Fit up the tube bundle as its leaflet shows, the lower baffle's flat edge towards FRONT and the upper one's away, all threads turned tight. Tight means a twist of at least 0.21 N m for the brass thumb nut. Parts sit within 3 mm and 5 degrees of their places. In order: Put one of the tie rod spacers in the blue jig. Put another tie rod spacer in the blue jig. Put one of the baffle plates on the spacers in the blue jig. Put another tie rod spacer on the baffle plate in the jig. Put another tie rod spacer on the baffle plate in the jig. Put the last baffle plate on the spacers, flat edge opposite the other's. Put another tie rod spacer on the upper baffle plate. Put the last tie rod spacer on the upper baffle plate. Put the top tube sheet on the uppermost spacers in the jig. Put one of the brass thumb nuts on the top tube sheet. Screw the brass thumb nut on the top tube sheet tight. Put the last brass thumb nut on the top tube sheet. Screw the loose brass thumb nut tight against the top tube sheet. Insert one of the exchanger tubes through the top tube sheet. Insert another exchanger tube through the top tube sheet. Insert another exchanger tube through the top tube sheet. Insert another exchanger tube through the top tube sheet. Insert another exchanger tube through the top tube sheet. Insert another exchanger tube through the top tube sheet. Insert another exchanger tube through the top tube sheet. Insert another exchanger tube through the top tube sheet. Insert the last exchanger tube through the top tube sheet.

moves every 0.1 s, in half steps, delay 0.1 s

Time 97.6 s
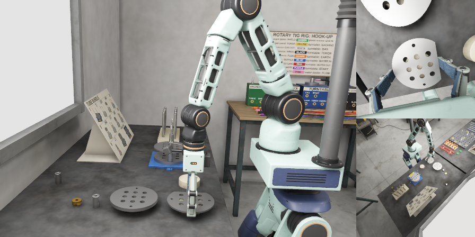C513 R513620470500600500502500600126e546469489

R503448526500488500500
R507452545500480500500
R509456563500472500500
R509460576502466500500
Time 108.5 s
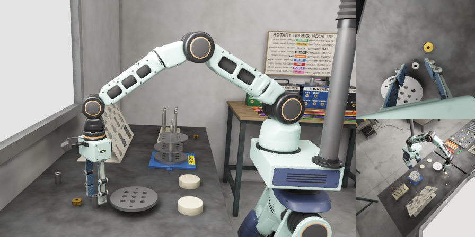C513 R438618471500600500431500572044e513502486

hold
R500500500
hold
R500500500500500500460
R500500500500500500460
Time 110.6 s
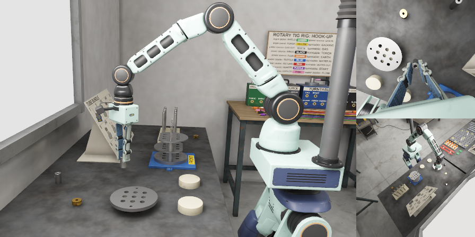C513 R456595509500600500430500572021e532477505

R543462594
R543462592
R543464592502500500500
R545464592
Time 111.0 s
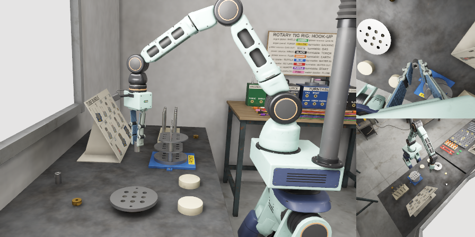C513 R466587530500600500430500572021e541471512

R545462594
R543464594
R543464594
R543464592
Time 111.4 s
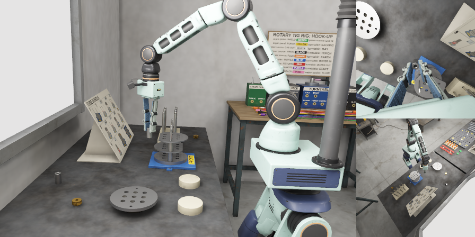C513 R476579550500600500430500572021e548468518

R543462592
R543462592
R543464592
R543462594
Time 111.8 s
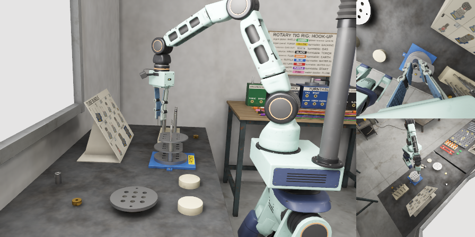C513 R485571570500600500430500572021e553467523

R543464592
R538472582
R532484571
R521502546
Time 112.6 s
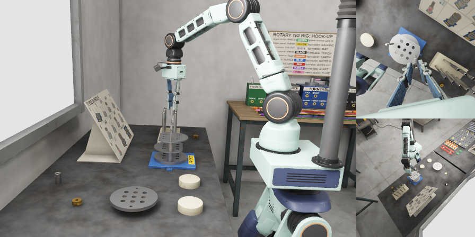C513 R495568591500600500430500572021e554469531

R500504500
hold
hold
hold
R500506500
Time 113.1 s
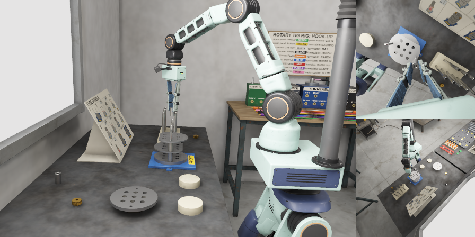C513 R495568591500600501430500572021e554469531

R500512500
R502516500
R502518500
R500524500
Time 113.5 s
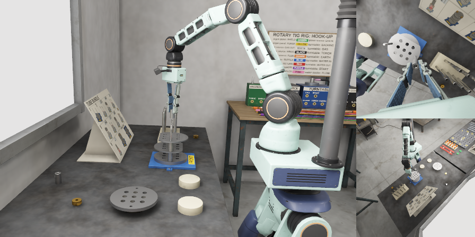C513 R495572591500600501430500572021e553469531

R500532500
R500548500
R500562500
R500558502
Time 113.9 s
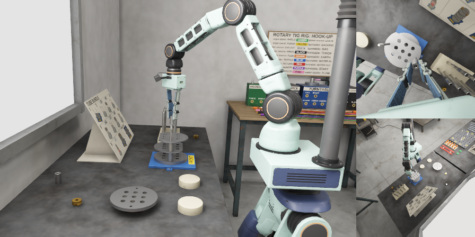C513 R495582591500600500430500572021e550472534

R500540502
R500522500
R500512500
hold
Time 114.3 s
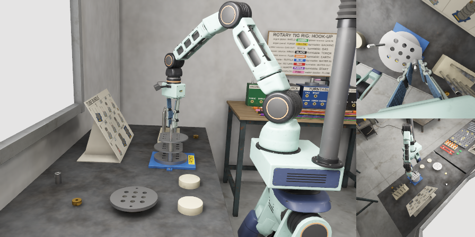C513 R495588591500600501430500572021e548473535

hold
R500500500
hold
R500500500500500498523
hold
R500494500
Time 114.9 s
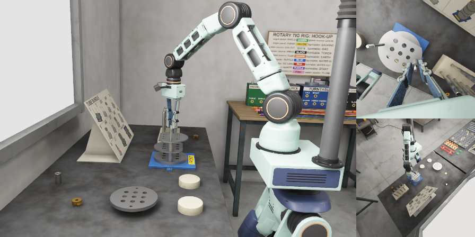C513 R495588591501600500430500572028e548473536

R500476500
R496458496500502502500
R478462480498504504500
R458480465497506506500
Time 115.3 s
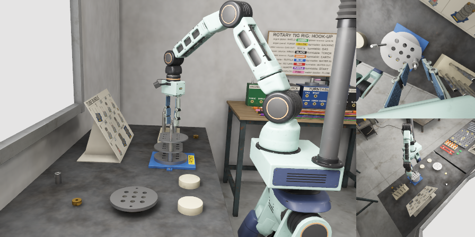C513 R494582591500600501431500573044e550471533

R438502449495510507500
R427516440493512511500e474508485
R422524434493512511500
R422526434493512511500
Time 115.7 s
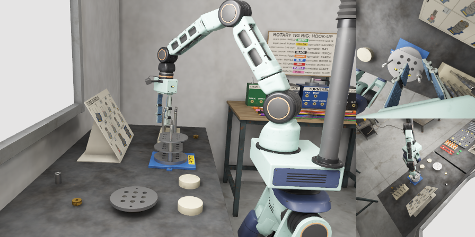C513 R481583579493600497437498577044e545473530

R420526435493512513500
R420526435493512513500
R420524433493512513500
R420524435493512513500
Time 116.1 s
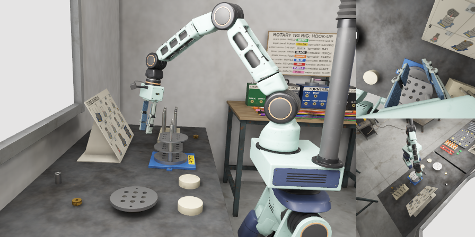C513 R463589565485599493444497583044e538476528

R420524433493514513500
R420526433493514513500
R420526435493512513500
R420524435493512513500
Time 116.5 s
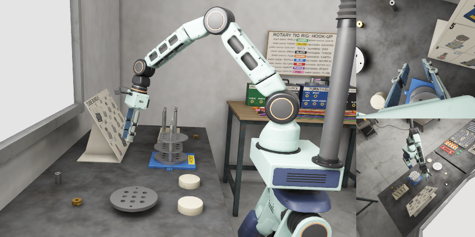C513 R446595550476596490453497588044e531481525

R420524435494512515500
R420524433494512515500
R420524435493512513500
R420526435493512513500
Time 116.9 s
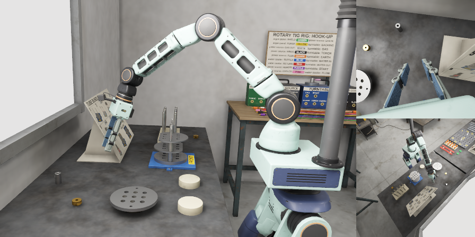C513 R428600536466593488462498592044e523488521

R420526435493514513500
R420524435493514513500
R423522438495512513500
R431520445495510513500
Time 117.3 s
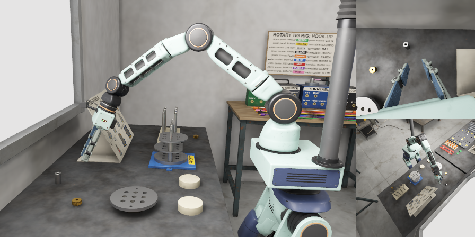C513 R411606522457590488471499596044e514497515

R449518460497508510500
R467514478499504506500
R483510490
R492508499
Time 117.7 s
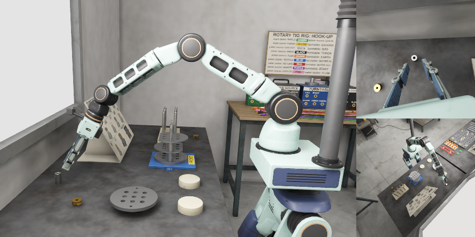C513 R401609514452587488476500597044e510503511

R498506500
hold
hold
hold
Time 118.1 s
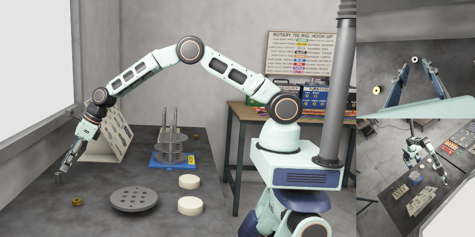C513 R401610514452587488475500597044e510504511

R490516497
R479532494
R479538492
R483530494
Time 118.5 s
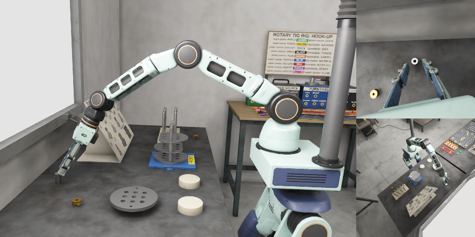C513 R398616513452587488475500597044e507510511

R490518497
R494510499
R496504498
hold
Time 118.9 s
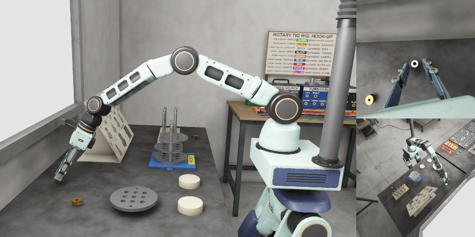C513 R396618512452587488475500597044e506513511

hold
hold
R500500500500500500460
R500500500500500500460
R500500502500500500460
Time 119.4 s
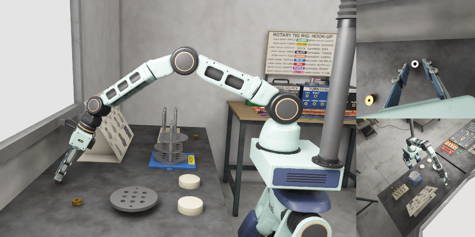C513 R396619512452587488475500597039e506513511

R500500502500500500466
R500500500
hold
R504490504
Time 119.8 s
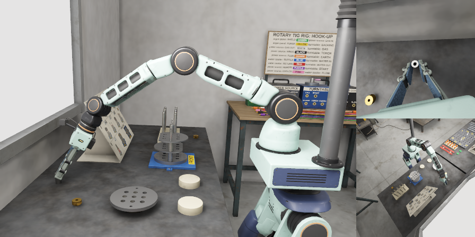C513 R396619512452587488475500597021e506513511

R513474509500496500500
R531458523500490500500
R553452540500484500500e537440542
R570450550498480500500
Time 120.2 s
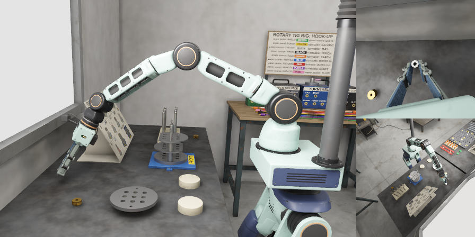C513 R401613516452587486471499596021e511504516

R576450552498480498500
R578452551500478498500
R580454549500478498500
R580454549500478498500
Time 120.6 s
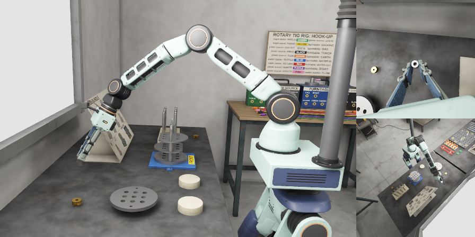C513 R417602527454586479457499590021e523491528

R582452549500478498500
R582454549500478498500
R584456547500480498500
R586456545500480498500
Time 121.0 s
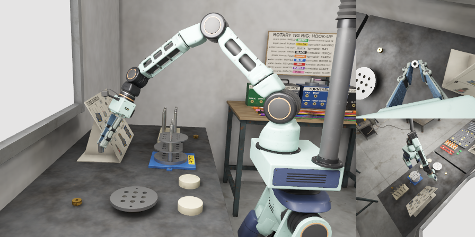C513 R434592537458587472443499582021e536482536

R585456543500480498500
R585458543498480498500
R587458542498480498500
R589460538500482498500
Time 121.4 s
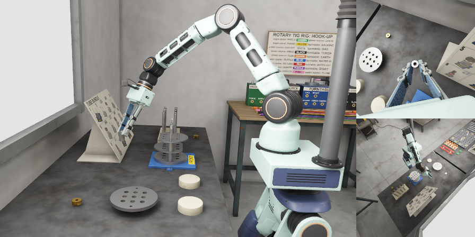C513 R453583547463587467432499574021e549474539

R591460538500482498500
R591460536500482498500
R591460538500482498500
R593462536500482498500
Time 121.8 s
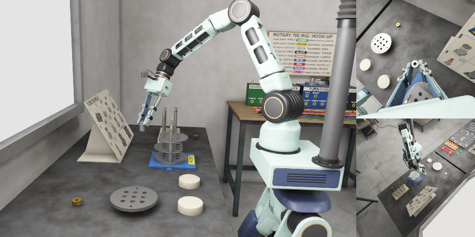C513 R472574555468587463423499564021e561469538

R590462534498482498500
R584468531498484498500
R569482526500486498500
R550498518500488498500
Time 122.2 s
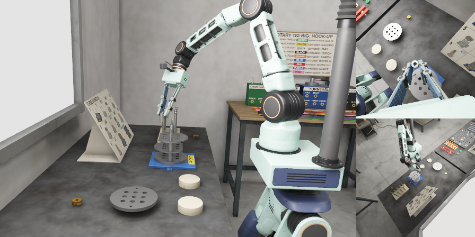C513 R491567561472587459416499555021e569466536

R527512511
R511518505
R504514502
R502508502
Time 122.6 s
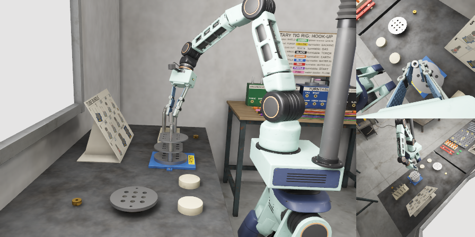C513 R496569563475587458414500551021e569466538

R500504502
R500502500
hold
hold
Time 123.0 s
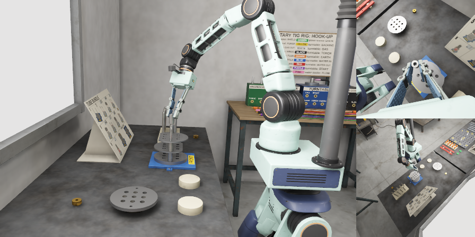C513 R496570563475587458414500551021e569466538

hold
R500506500
R500512498
R500516498
R500520500
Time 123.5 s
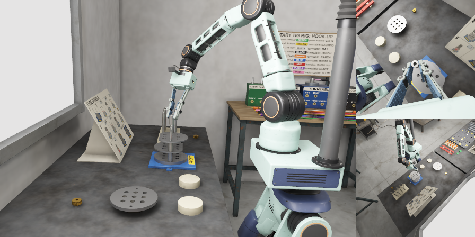C513 R496572563475587458414500551021e568467539

R500530502
R500542500
R500552500
R500554500
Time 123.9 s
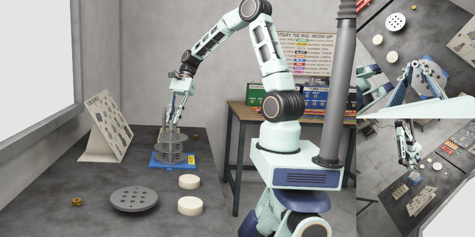C513 R496580563475587458414500551021e566469543

R500544502
R500528502
R500516500
R500508500
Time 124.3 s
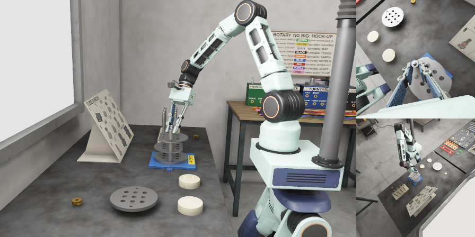C513 R496588563475587458414500551021e564471546

R500504500
hold
hold
R500498500500500500523
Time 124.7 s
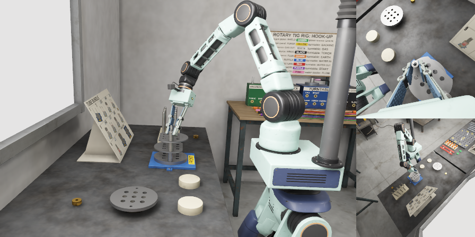C513 R496589563475587458414500551021e564472546

R500496500
R500484500
R502472500
R502458500
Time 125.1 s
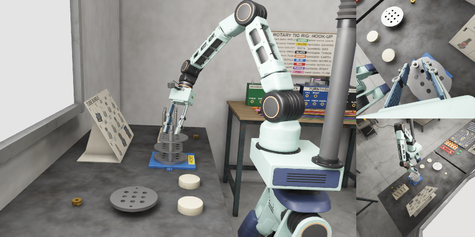C513 R496586563475587458414500551044e565470545

R500454500
R500460500
R500472500
R500486500
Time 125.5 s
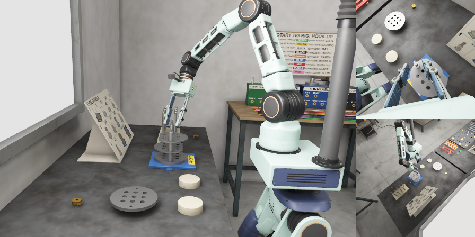C513 R496577563475587458414500551044e567468541

hold
hold
hold
B494496500
B484490500
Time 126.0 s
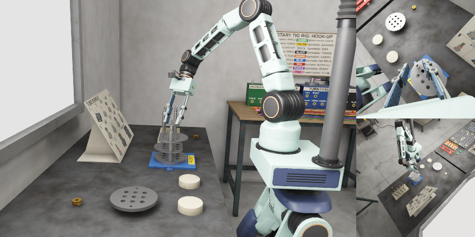C513 R496577564475587458414500551044e568468541

B472483500
B462477500
B454472501
B449468501
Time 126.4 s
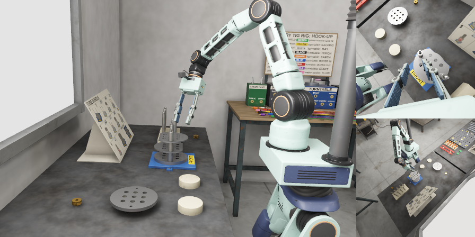C513 R512577573475587458414500551044e583468550

B447467500
B447468500
B451471500
B457474500
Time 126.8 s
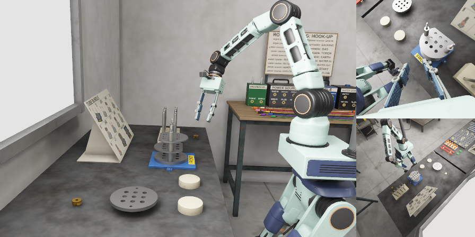C513 R535577586475587458414500551044e606468563

B466478500
B476485501
R496500498500500500500 B487492500
hold
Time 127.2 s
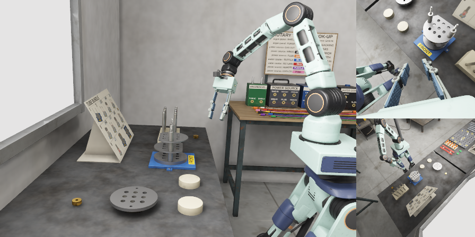C513 R547577593474587457414500551044e618468570

hold
hold
hold
hold
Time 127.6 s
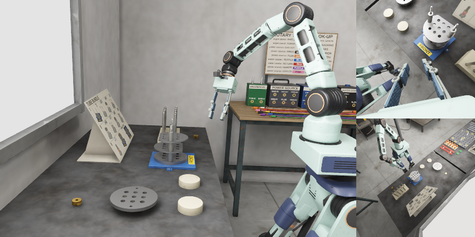C513 R546577593475587458414500551044e617468570

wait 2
R500500498500498500500
R500502496502496498500
R497506490504490498500
R496510484504486498500
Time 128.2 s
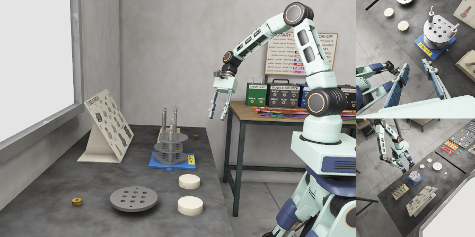C513 R546577592476588458413500549044e617468570

R496512480506480495500
R496512478507476493500
R493514475509470493500e471504489
R493518473511466493500e464506484
